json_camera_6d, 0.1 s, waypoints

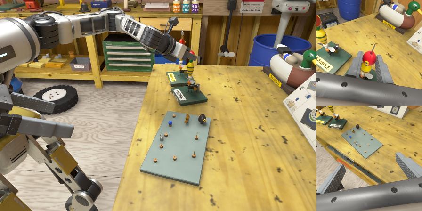R -180 20 374, 71 24 67, 60 30 -74, 110. L 126 -192 840, 72 13 68, 56 46 -69, 27. Base. Camera 505, -1 -83 -56
{"right": {"position": [-0.180, 0.020, 0.374], "rotation": [0.374, -0.925, -0.069, 0.602, 0.299, -0.741], "gripper": 0.110}, "left": {"position": [0.126, -0.192, 0.840], "rotation": [0.403, -0.878, -0.258, 0.564, 0.460, -0.686], "gripper": 0.027}, "base": [0.000, 0.000, 0.000]}

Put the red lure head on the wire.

{"right": {"position": [-0.180, 0.021, 0.374], "rotation": [0.374, -0.925, -0.069, 0.602, 0.299, -0.740], "gripper": 0.110}, "left": {"position": [0.126, -0.192, 0.841], "rotation": [0.402, -0.880, -0.251, 0.566, 0.455, -0.688], "gripper": 0.058}, "base": [0.000, 0.000, 0.000]}
